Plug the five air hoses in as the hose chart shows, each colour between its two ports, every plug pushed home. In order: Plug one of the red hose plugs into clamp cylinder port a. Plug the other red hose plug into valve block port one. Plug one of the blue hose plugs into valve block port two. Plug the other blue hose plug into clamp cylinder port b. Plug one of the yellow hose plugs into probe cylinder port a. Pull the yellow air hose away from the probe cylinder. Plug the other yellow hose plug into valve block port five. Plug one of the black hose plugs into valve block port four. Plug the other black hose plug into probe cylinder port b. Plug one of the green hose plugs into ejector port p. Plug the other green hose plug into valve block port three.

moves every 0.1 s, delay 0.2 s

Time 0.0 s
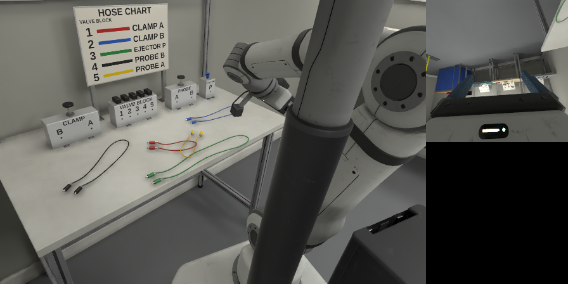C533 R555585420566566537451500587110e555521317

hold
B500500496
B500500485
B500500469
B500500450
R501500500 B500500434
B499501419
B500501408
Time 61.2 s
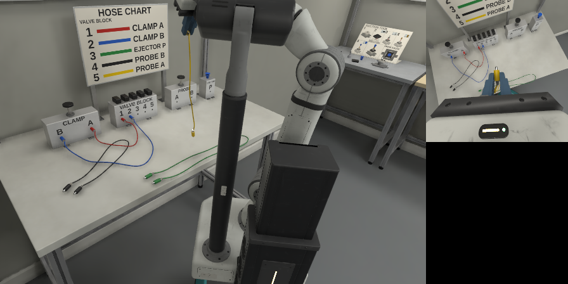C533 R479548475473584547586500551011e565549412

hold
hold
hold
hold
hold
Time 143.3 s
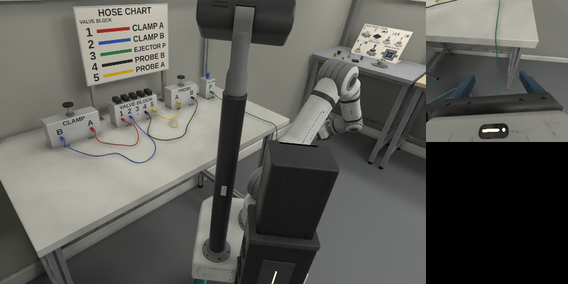C533 R610668530431559542552500585100e600570459

R498562501503496506500
R498562501503497505500
R499562501503497504500
R499562501502497504500
R498562501502498504500
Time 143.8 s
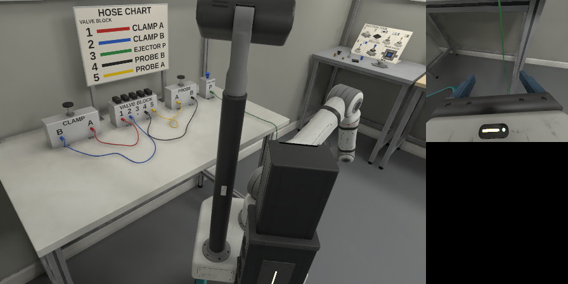C533 R610702531421548539545500590100e618596473

R498560501501499502500
R498556501500499501500
R498549501
R499541501
R499532501
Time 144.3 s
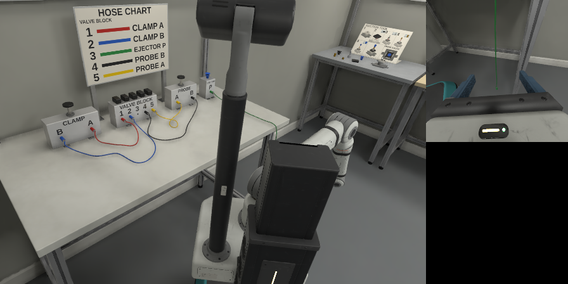C533 R609735531417542537540501591100e628627481

R499525501
R500517500
R500510500
R500504500
hold
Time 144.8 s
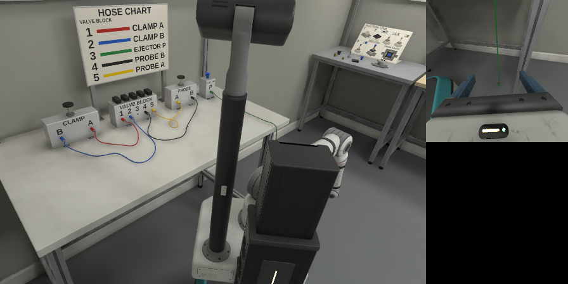C533 R608752532417542536540501591100e629642483

R500500500
hold
hold
hold
hold
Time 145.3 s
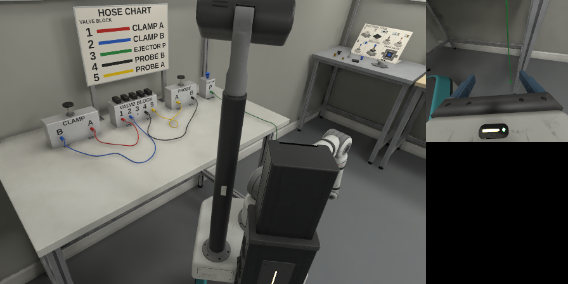C533 R608753532417542537541501591100e629643483

hold
hold
hold
hold
hold
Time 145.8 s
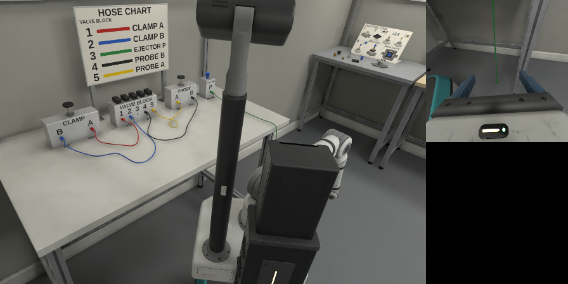C533 R608753532417542537541501591100e629643483

hold
hold
hold
hold
hold
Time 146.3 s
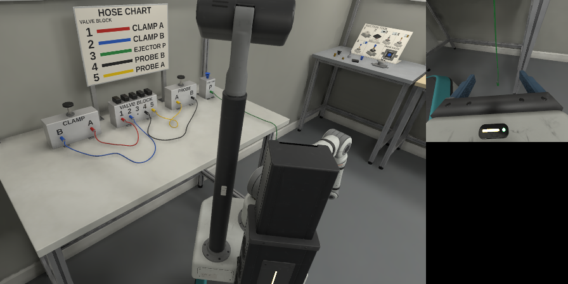C533 R608753532417542537541501591100e629643483

hold
hold
hold
hold
hold
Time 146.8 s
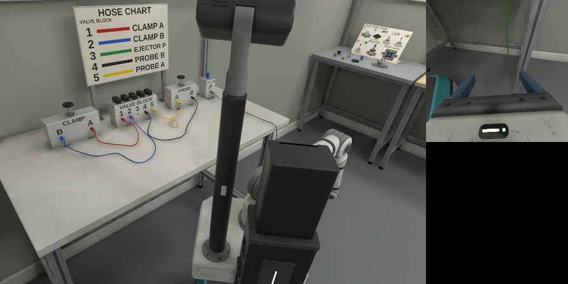C533 R608753532417542537541501591100e629643483

hold
hold
hold
hold
hold
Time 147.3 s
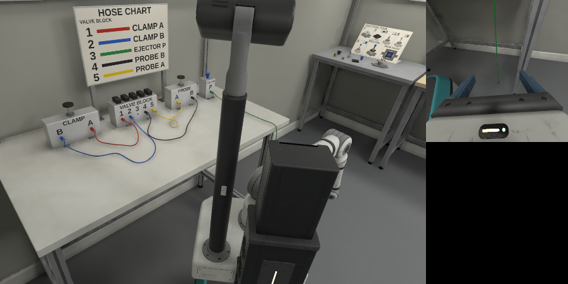C533 R608753532417542537541501591100e629643483

hold
hold
hold
hold
hold
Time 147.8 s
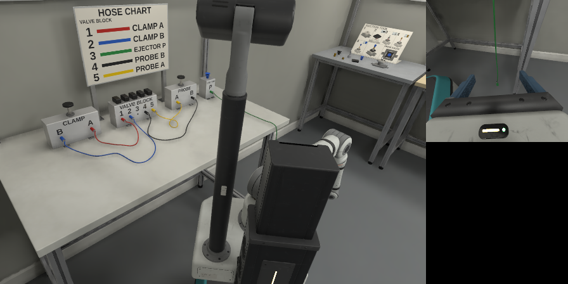C533 R608753532417542537541501591100e629643483

hold
hold
hold
hold
hold
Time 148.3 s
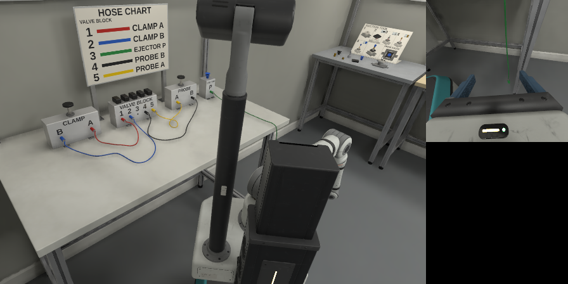C533 R608753532417542537541501591100e629643483

hold
hold
hold
hold
hold
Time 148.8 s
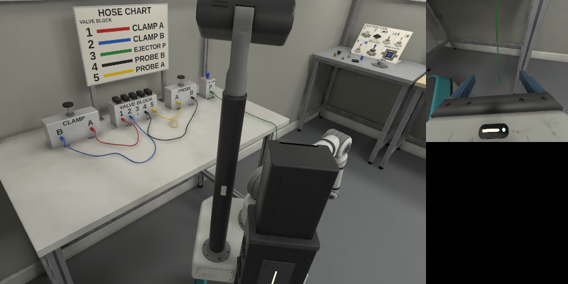C533 R608753532417542537541501591100e629643483

hold
hold
hold
hold
hold
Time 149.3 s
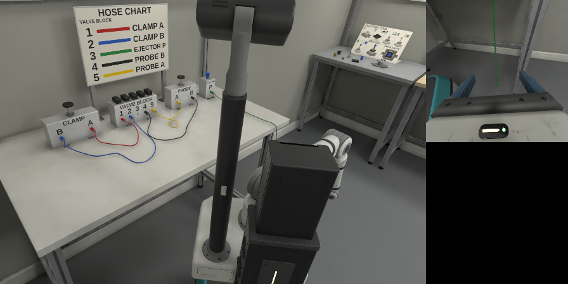C533 R608753532417542537541501591100e629643483

hold
hold
hold
hold
hold
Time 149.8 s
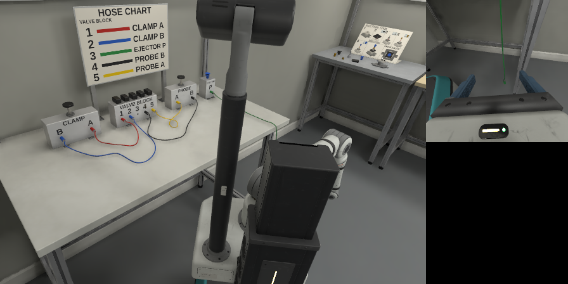C533 R608753532417542537541501591100e629643483

hold
hold
hold
hold
hold
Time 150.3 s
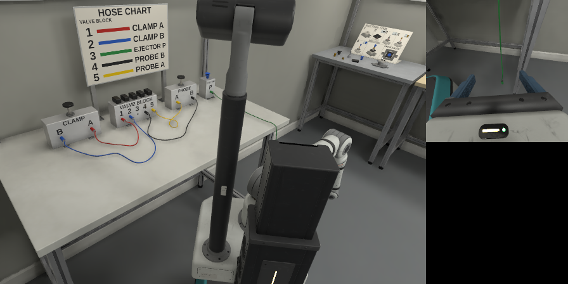C533 R608753532417542537541501591100e629643483

hold
hold
R499504500494505503510
R497510500486510506500
R496515501478515510500
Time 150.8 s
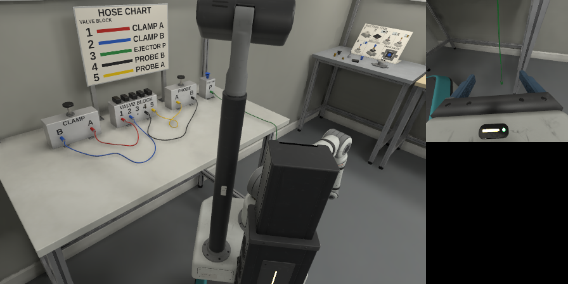C533 R608753532417542537541501591100e629643483

R495519501472518513500
R494521501468521516500
R494523501467523517500
R494523501466524518500
R494524501466524519500
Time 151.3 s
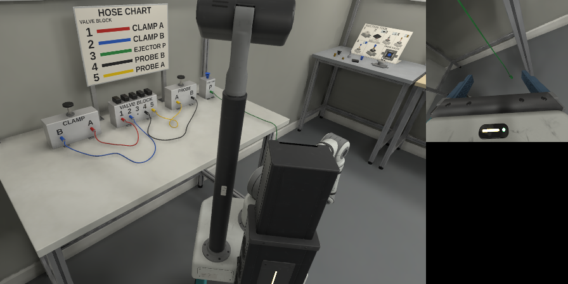C533 R606762532420543541559547566110e629649484

R494523501467524519500
R494523501468524519500
R494523501468524520500
R494523501468525520500
R494524501469525521500
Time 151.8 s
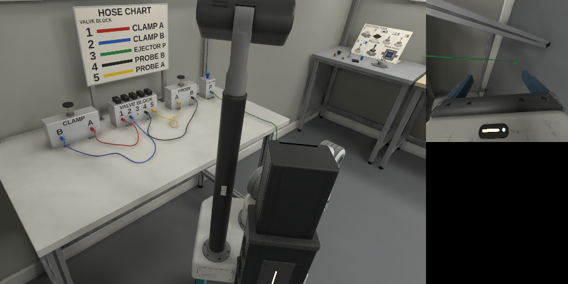C533 R603774533425545548549587494110e628659485

R494523501470525522500
R494523501470525522500
R493523501470525522500
R493523501471525523500
R494523501472526523500
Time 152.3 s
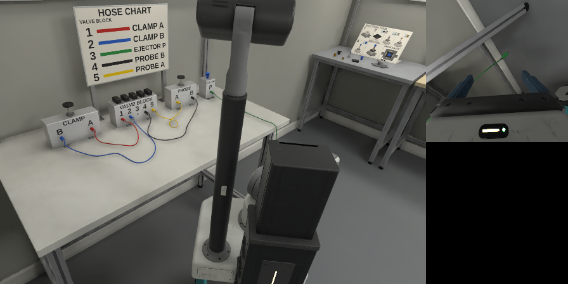C533 R599787533430547554496573432110e625669485

R495522501473525522500
R495520501476522521500
R496516501481518517500
R497512500486514513500
R498506500493507507500
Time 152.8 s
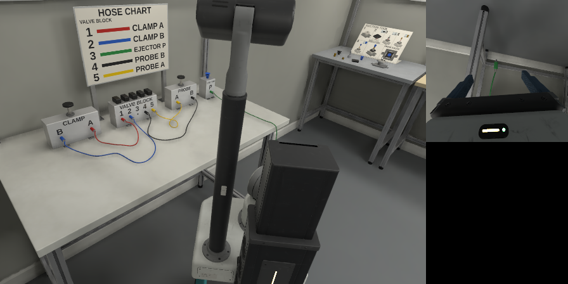C533 R596800534436549559441518421110e622679485

R499502500498502502500
hold
hold
R496501505500500499465
R492503510500500498500
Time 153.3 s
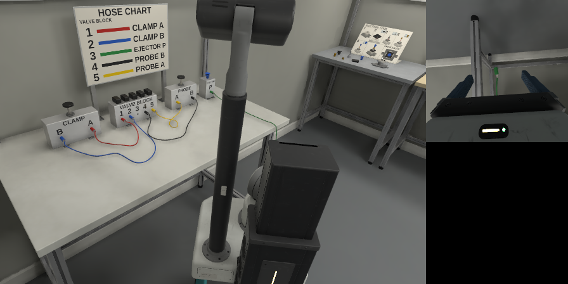C533 R595803534438550560430500428110e620682485

R487505514500500496500
R484505518500500495500
R482506520499500495500
R482506520499500496500
R486505516
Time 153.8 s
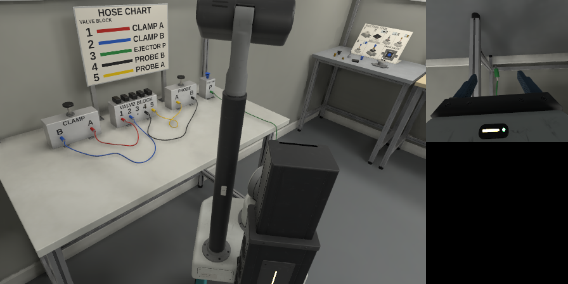C533 R589805541441554560431504428087e615682490

R490504510
R494502506
R496501503
hold
R499500500
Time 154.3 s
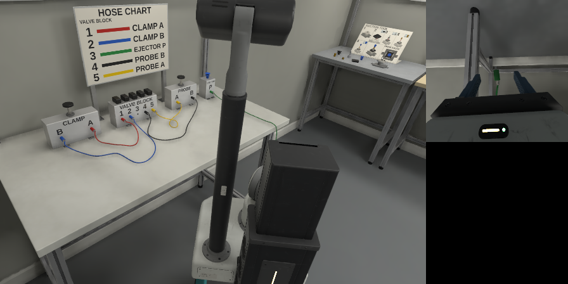C533 R583807547442555560431505428075e607684495

hold
R500500500
R500500500500500500465
R501499500
R501499500500500500460
R501499500500500500460
R500499500500500500460
R500500500500500500460
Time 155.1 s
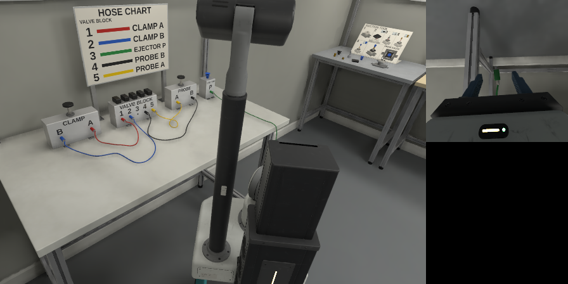C533 R583807548442555560431505428062e607684495

R500500500500500500460
R500500499500500500461
hold
hold
hold
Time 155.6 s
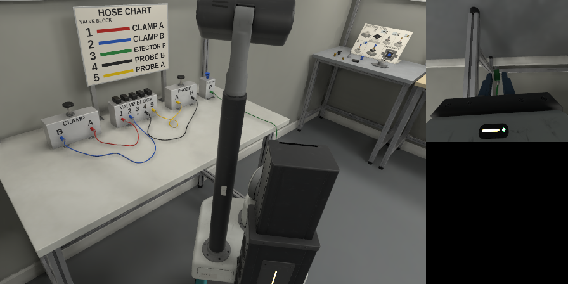C533 R583807547442555560431505428017e607684495

hold
hold
hold
R503495497
R507489493499500500500
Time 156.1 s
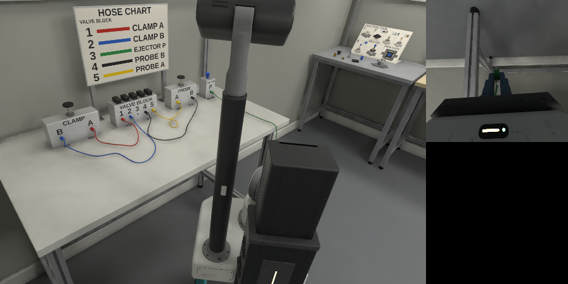C533 R583807547442555560431505428012e607684495

R512481488498501500500
R516475484498501500500
R520466479498499500500
R523457475498498499500
R523449475499496497500
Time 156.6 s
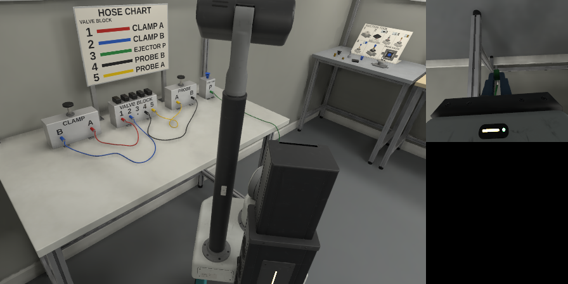C533 R589798541443557559430504429012e613675494

R520444477500494496500
R516441480502491495500
R512438484503488493500
R507436489504485491500
R503435492506482489500
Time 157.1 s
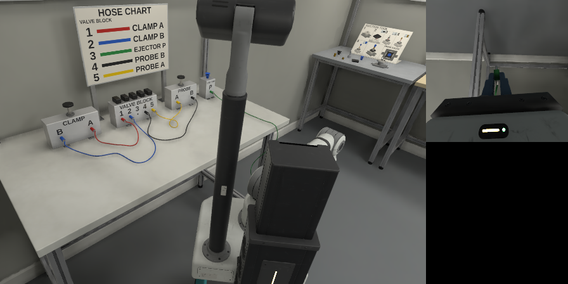C533 R600769529442561554438510422012e625644488

R500435495507480487500
R498435497508479486500
R498435497508478485500
R498435497509478484500
R498435498510478483500
